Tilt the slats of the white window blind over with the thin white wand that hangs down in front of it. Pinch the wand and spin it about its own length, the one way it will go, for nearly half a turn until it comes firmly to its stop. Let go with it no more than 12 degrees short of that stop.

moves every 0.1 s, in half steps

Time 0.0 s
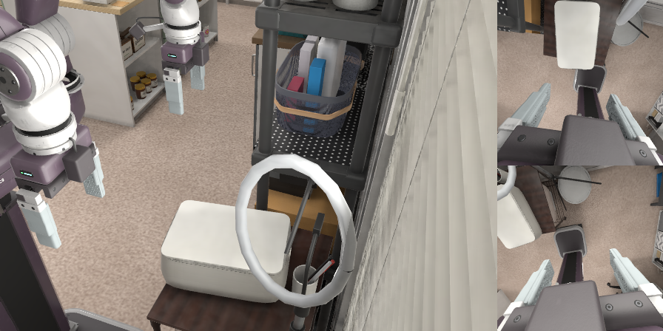C539 R437615359499600500468500405094e381523378 L468619449499600500468500405094e414523467

R498498500 L498498500500500500495
L507494495496500490500
L524488486492502475494
L538480475488504466500
L549474467486504466494
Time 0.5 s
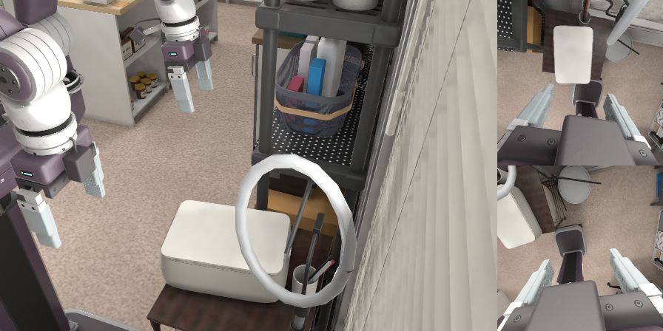C539 R437615359499600500468500405094e381523378 L474617446515599495467500406084e410522468

L555470464486504464500
L558470461486504464495
L556470460484504464500
L554468458483506462495
L554468458483506462500
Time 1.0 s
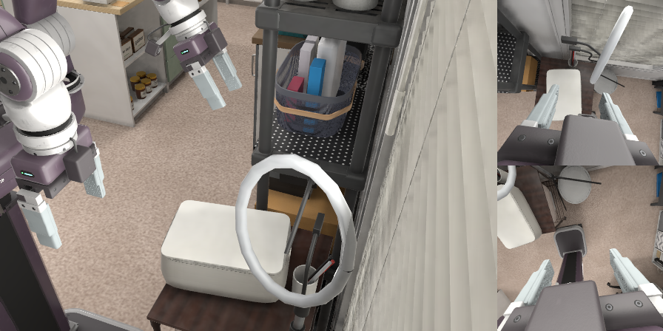C539 R437615359499600500468500405094e381523378 L491609434548586481462500407068e409522467

L551466457484504464495
L551466457484504464500
L549466455484504464495
L549466455484504464500
L547466453484506464495
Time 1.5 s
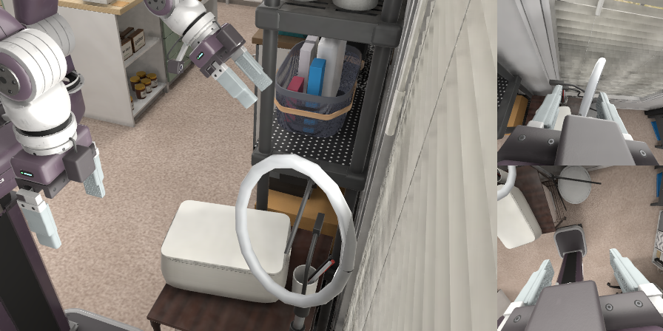C539 R437615359499600500468500405094e381523378 L506601423571562468459500409053e413523465

L544464452482506465500
L544464452482504465495
L542464452482504465500
L542464450482504465495
L540464450482506465500
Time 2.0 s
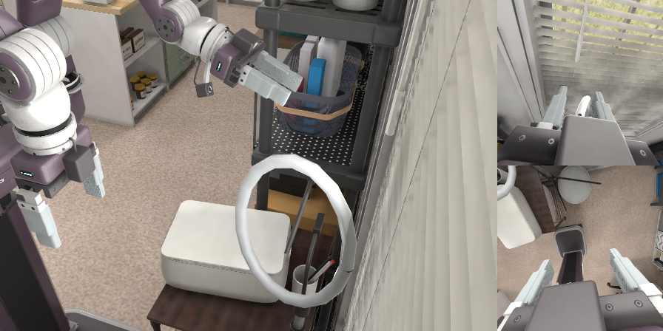C539 R437615359499600500468500405094e381523378 L518592411584534458456500410043e421528459

L538466451482506465494
L533468458480504465500
L526470465480504465500
R496498503 L516480477485502474500
hold
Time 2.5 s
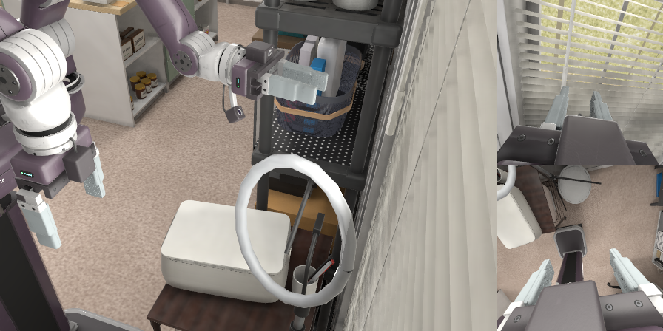C539 R437615359499600500468500405094e381523379 L527585400588501452452500412037e432536452

hold
hold
hold
hold
L498496502
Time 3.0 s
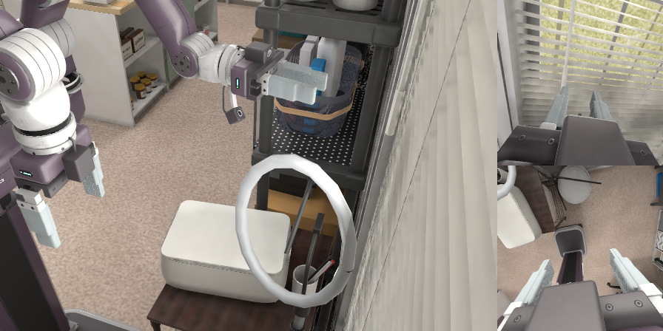C539 R437615359499600500468500405094e381523379 L527585400588501452452500412037e432537451

hold
hold
L500498502500502498485
L520500501500510498500
L545504500500516500500
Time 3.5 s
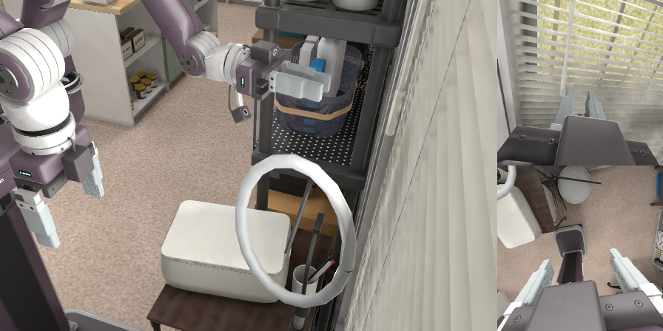C539 R437615359499600500468500405094e381523379 L530585400586500448448500414022e434538452

L555508503500518500500
L556510505500520500500
L553508503500520500500
L551506503500520500500
L551506503500520500500
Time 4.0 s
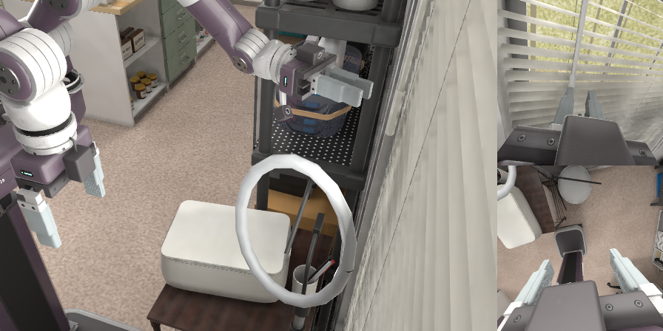C539 R437615359499600500468500405094e380523379 L546587400575500433433500425022e447548456

L549506504500518500500
L529506505
L507502505500504500500
hold
hold
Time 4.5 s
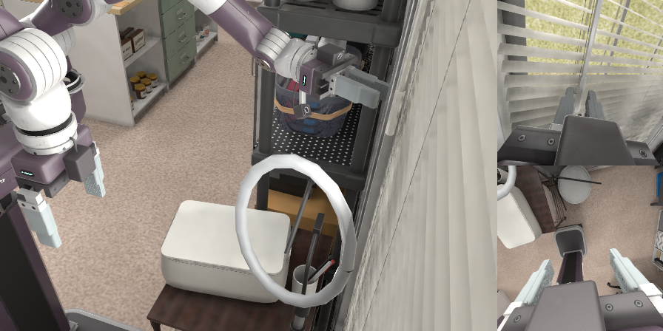C539 R437615359499600500468500405094e380523379 L552589401570500428428500430022e453554458

hold
hold
L508498486500496500500
L516496475
L518496475500498500500
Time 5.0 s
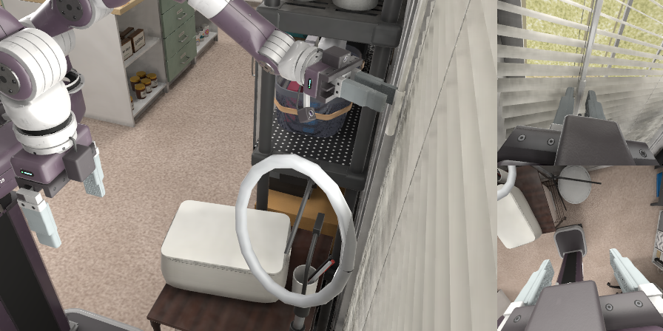C539 R437615359499600500468500405094e380523379 L555588397571500430430500429022e454556456

L515496479500498500500
L508498488
L503498495
hold
hold
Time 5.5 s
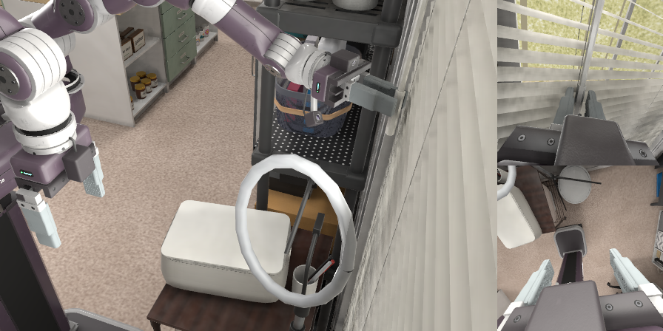C539 R437615359499600500468500405094e380523379 L557588395571500430430500429022e455559454

L496498501500500500478
hold
hold
hold
L496498499500498498500
L498498500500490498500
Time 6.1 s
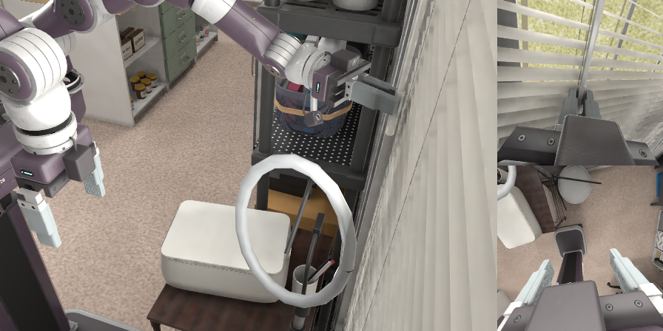C539 R437615359499600500468500405094e380523379 L557588395572500430430500428014e455559454

L498498500500482500500
L498496500500476500500
L498496500500472500500
L498496500500468500500
L498496500500468502500
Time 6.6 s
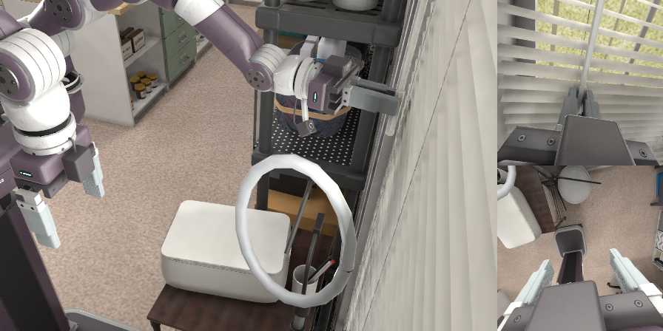C539 R437615359499600500468500405094e381523379 L557588395588499452452500412014e450556448

L498496500500470502500
L498496502500472500500
L498496502500470500500
R496498503 L498496502500468500500
L499496504498470498500
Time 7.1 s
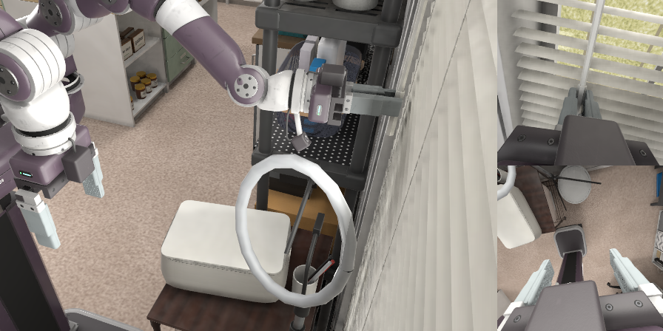C539 R437615359499600500468500405094e380523379 L557588395598501482482500402014e447558439

L499496504500470498500
L499496504500468498500
L499498504500470498500
L499498504500474498500
L499498504500480498500
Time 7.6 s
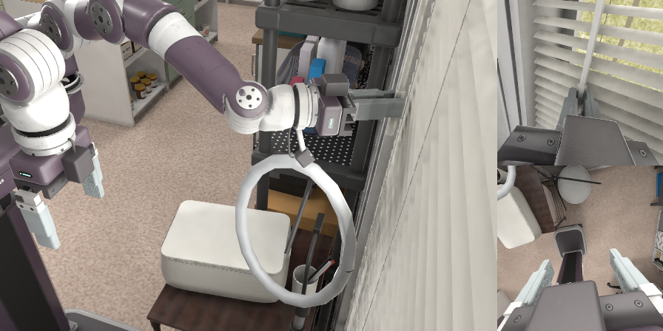C539 R437615359499600500468500405094e380523379 L558588396599501511511500401014e447567430

L499498504500488498500
hold
hold
L499498504500500498510
L499498504500500498509
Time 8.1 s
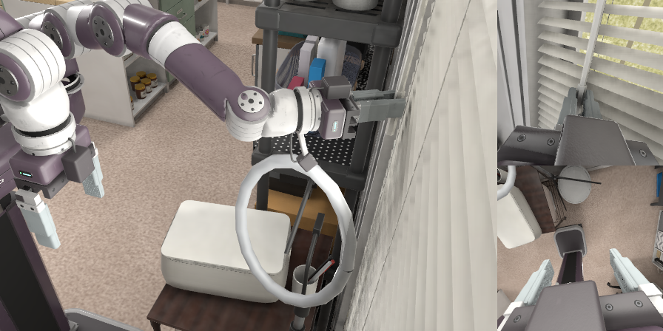C539 R437615359499600501468500405094e380523379 L558588396599501517517500401024e447571428

hold
hold
hold
L498496502500510498500
L498496500500522498500
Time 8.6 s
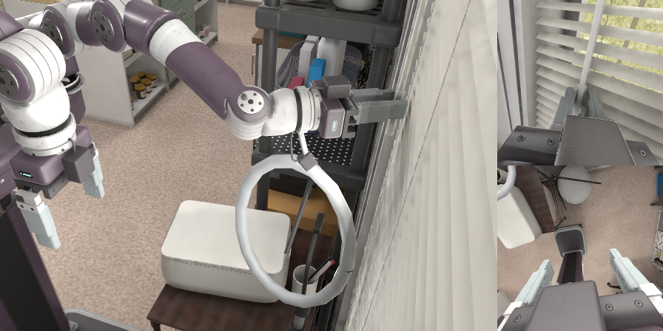C539 R437616359499600501468500405094e380523379 L558588396599499511511500401023e447569429

L498498500500530500500
L498498500500534500500
L500498502500536500500
L500496500500538500500
L498498500500540500500
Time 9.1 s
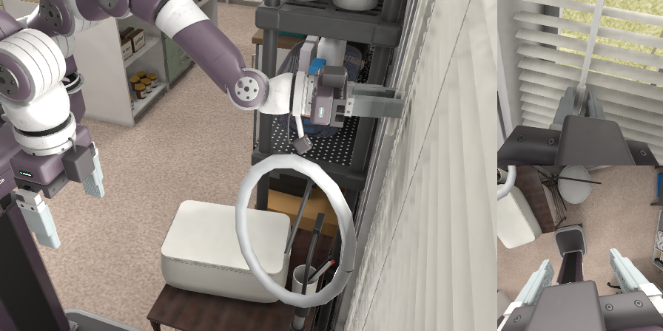C539 R437615359499600501468500405094e380523379 L558588395598499478478500402023e447559438

L496498501500540500500
L498498500500538502500
L498498498500538500500
L496498499500540500500
L496496499500540500500
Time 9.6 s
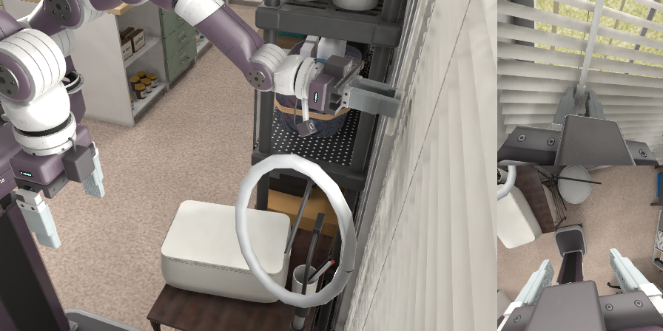C539 R437615359499600501468500405094e380523379 L558588395584500446446500416023e451556449

L496496501500540500500
L496498501500538500500
L496498501500534500500
L496498499500528498500
L496498501500516498500
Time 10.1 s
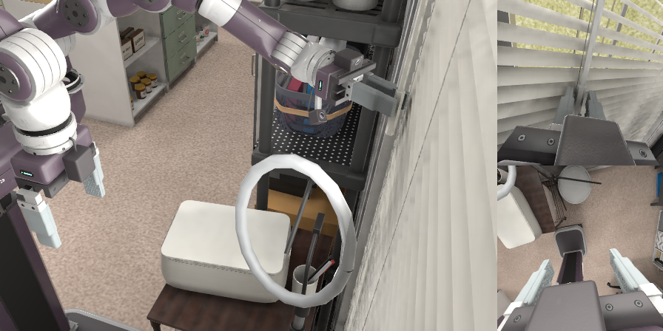C539 R437615359499600500468500405094e380523379 L557588394565500424424500435023e457562456

hold
hold
L496496501500500500477
hold
hold
hold
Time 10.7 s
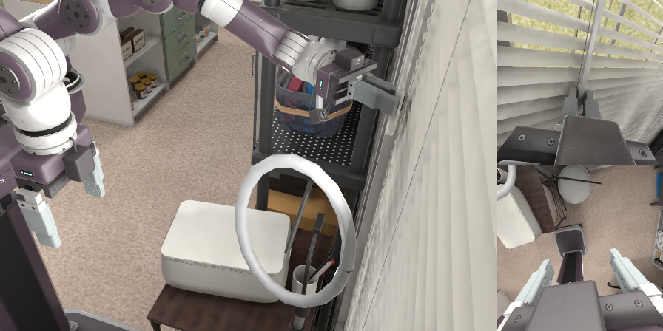C539 R437615359499600500468500405094e380523379 L557588395564500423423500436014e458563456

hold
L496496499500490500500
L498496500500478498500
L498496500500472500500
L498496500500468500500
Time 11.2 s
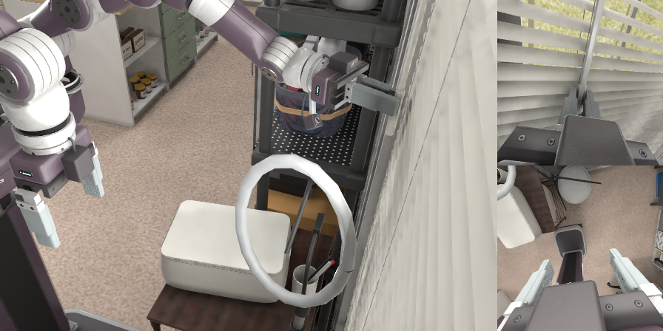C539 R437615359499600500468500405094e380523379 L558588395577499436436500423014e455559453

L498496500500466502500
L498496500500466502500
L498496500500466502500
L498494500500466502500
L498494502500466500500
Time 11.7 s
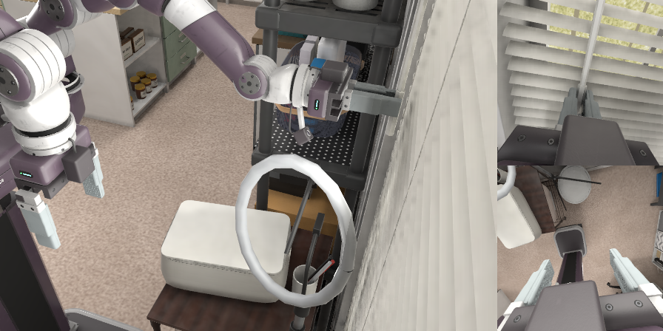C539 R437616359499600500468500405094e381523379 L558588395595500468468500405014e449557444

L498494502500466500500
L498496502498466500500
L498496502498466498500
L498496502500466498500
L499496504500466498500
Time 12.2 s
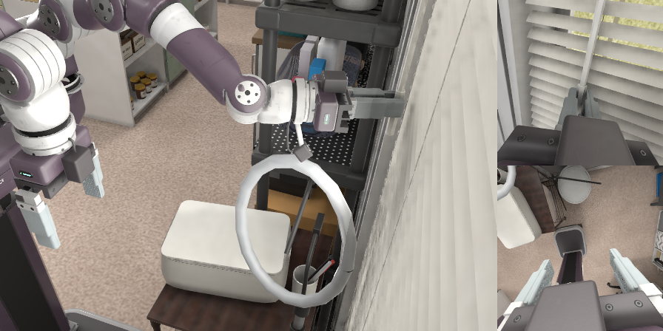C539 R437615359499600500468500405094e380523379 L558588396600501502502500400014e447562434

L499496504499470496500
L499496504499476496500
L498496502500486498500
hold
hold
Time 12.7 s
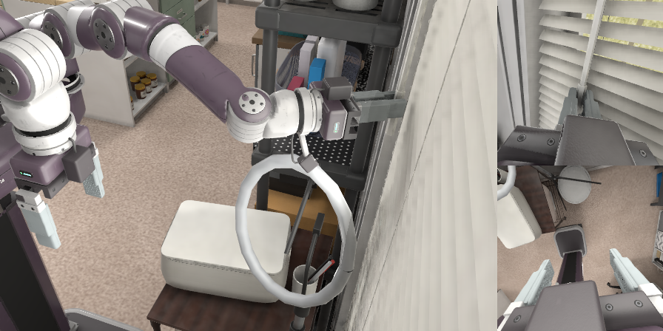C539 R437615359499600500468500405094e380523379 L558588396598501517517500402014e448572427

L498496502
hold
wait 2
L496494503
hold
hold
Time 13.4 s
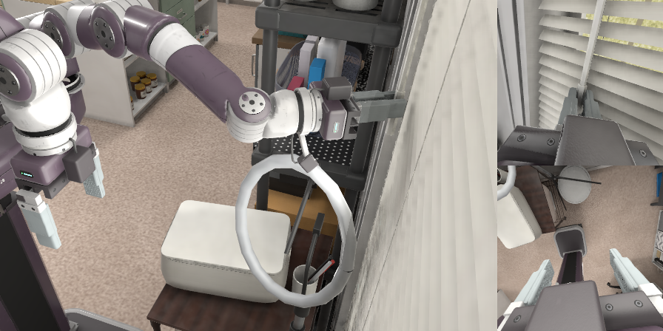C539 R437616359499600501468500405094e380523379 L558588396599501517517500401014e447571428

R496498503
hold
L496494503500500498510
L496494503500500498509
hold
hold
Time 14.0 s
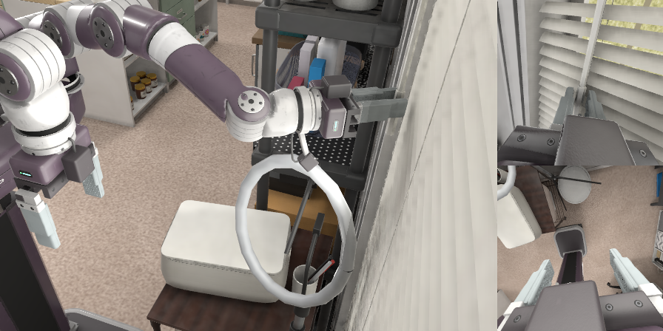C539 R437615359499600500468500405094e380523379 L558587396599500517517500401023e447571428

L500502502500506500500
L500500502500516500500
L498496502500526500500
L496494503500534500500
L496496503500538500500
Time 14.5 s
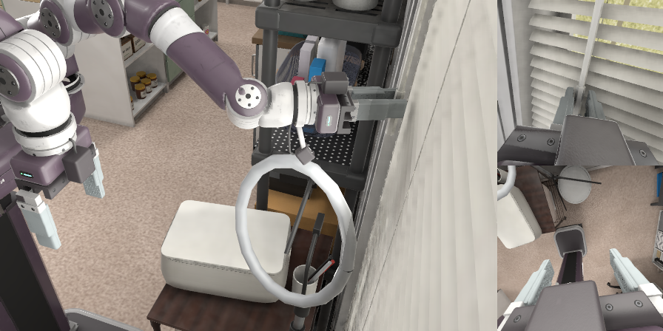C539 R437616359499600501468500405094e380523379 L558588395600499499499500400023e447563433

L498498500500540500500
L500500500500540500500
L500500500500540500500
L498498500500540500500
Re502502500 L496496501500540500500e521490537
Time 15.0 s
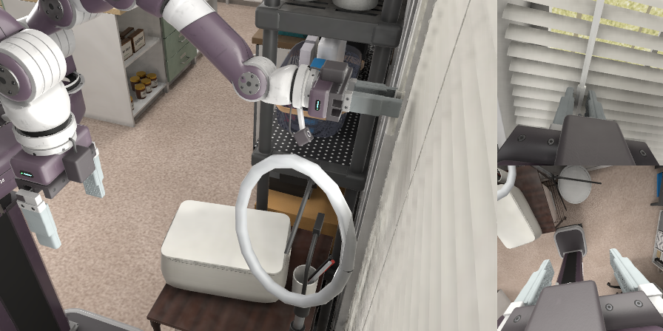C539 R437616359499600501468500405094e381523379 L558588395594499467467500406023e448557444

L496498501500540500500
L496498499500540500500
L498498498500540500500
L498496500500540500500
L496498501500542500500
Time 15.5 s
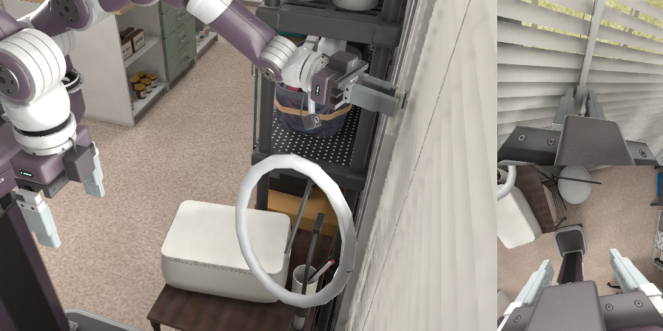C539 R437616359499600501468500405094e380523379 L558588394574500433433500426023e455558453

L494498501500542498500
L494498501500538498500
L494496501500532500500
L494498501500522500500
hold
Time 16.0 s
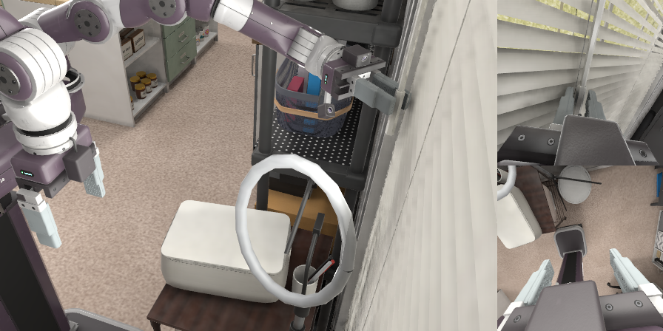C539 R437616359499600500468500405094e380523379 L557588395550500414414499450023e462570459

hold
hold
L496498501500500500477
L498498500
hold
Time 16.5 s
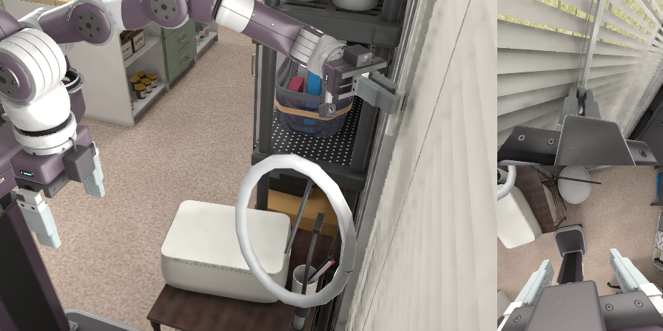C539 R437615359499600500468500405094e380523379 L557588395549500413413499451013e463571459

hold
L496496499500494498500
L498496498500484498500
L498496498500474498500
L498496498500468500500
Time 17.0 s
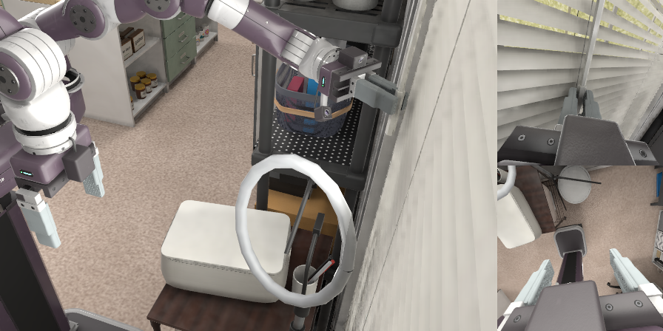C539 R437615359499600500468500405094e380523379 L557588395557499418418500443014e460565457

L498496498500466500500
L498496500502464500500
L500494500502464502500
L500494500500464502500
L500494500500464500500
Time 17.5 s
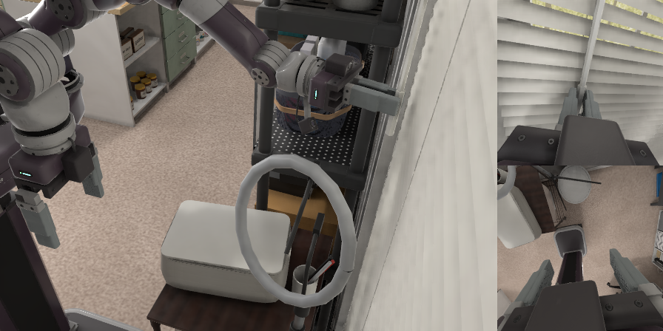C539 R437615359499600500468500405094e380523379 L558588395585499447447500415014e452557449

L500494500500466500500
L500494502500466500500
L500494502500466500500
L500494502500464500500
L500494502498464500500
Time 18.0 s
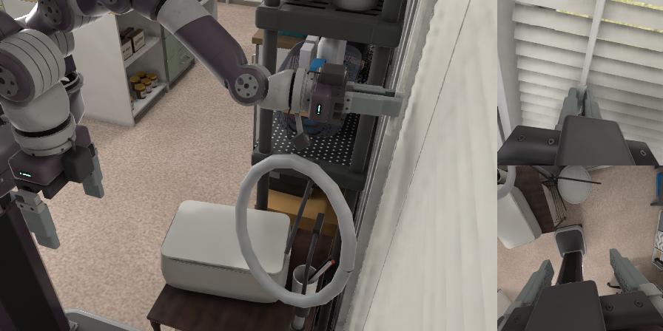C539 R437615359499600500468500405094e380523379 L558588395598501481481500402014e447558439

L501494504500466498500
L499494504500464498500
L499496504499466496500
L499496504499472496500
L497496505500480498500
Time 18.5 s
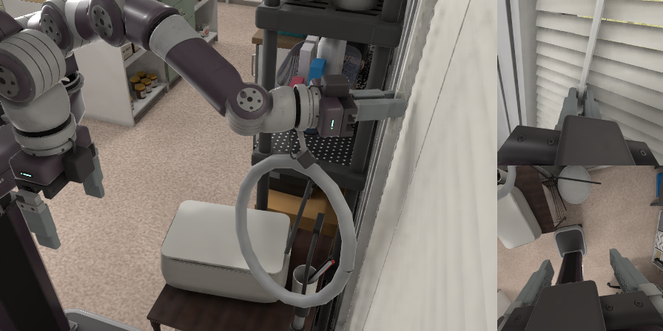C539 R437616359499600500468500405094e380523379 L558588396599500513513500401014e447568429

hold
hold
L497496505500498500500
hold
hold
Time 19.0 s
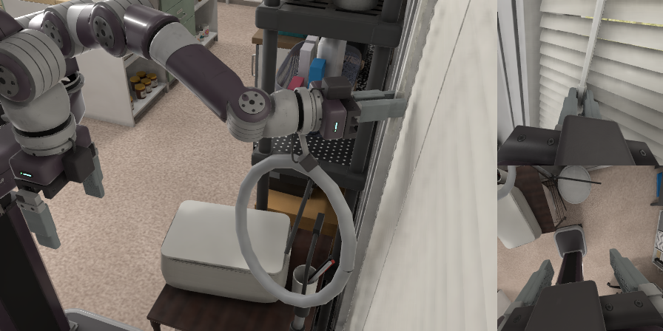C539 R437616359499600501468500405094e380523379 L558588396599500517517500401014e448571428

L496496503
hold
hold
hold
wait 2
L494496503
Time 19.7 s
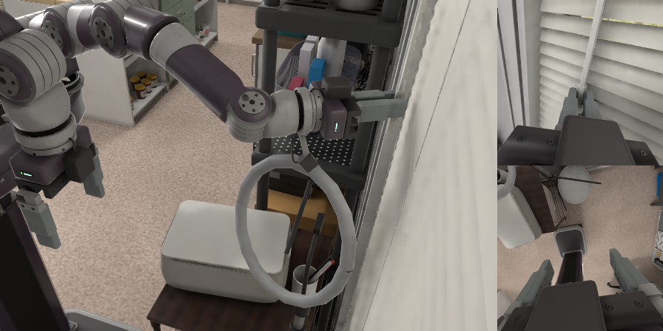C539 R437616359499600501468500405094e380523379 L558588396599500517517500401014e448571428

hold
hold
hold
L494496503500500498510
L494496503500500498509
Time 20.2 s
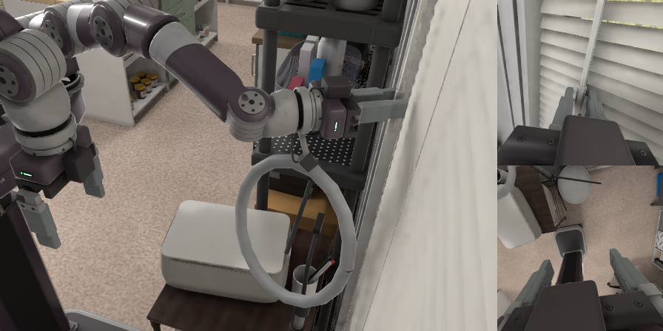C539 R437615359499600500468500405094e380523379 L558588396599500517517500401023e447571428

hold
hold
L492500503
L480500501
L461498499500504500520
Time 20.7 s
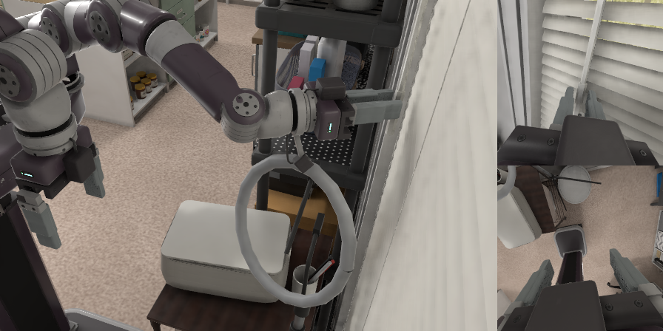C539 R437616359499600501468500405094e380523379 L556588396599500517517500401023e446569428

L445496497500508500500
L431496502500516500540
L422496509500524500523
L422498520500530500529
L430498528500532502500
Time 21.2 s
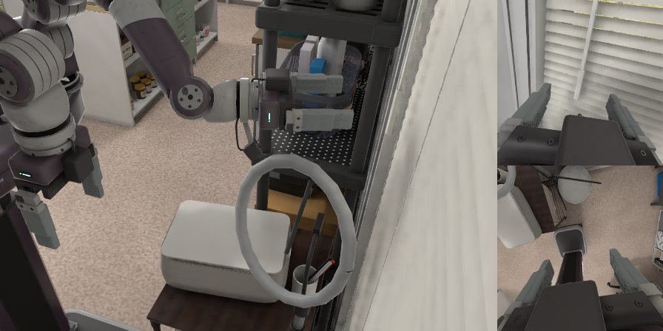C539 R437615359499600501468500405094e380523379 L535588397600499495495500400093e436549434

L444500530498528502500
L460500529498522502500
L477500520500516500500
L490500510
hold
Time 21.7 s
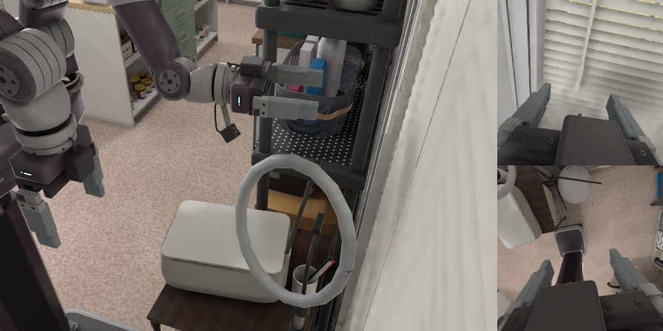C539 R437616359499600501468500405094e381524378 L528588402598500480480500402093e431540443

hold
L498496500
hold
hold
hold
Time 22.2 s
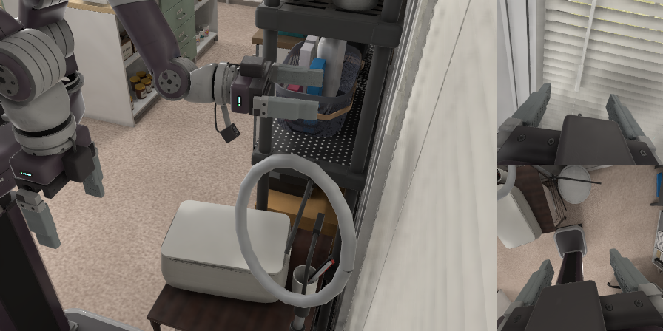C539 R437615359499600500468500405094e380523379 L528588401598500480480500402093e431540443

hold
hold
hold
hold
hold
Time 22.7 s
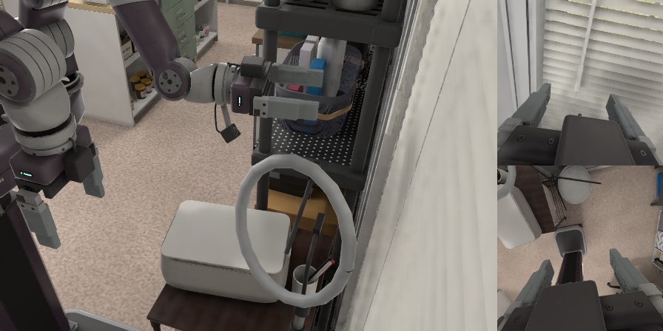C539 R437616359499600500468500405094e381523379 L528588401598500480480500402093e431540443

done
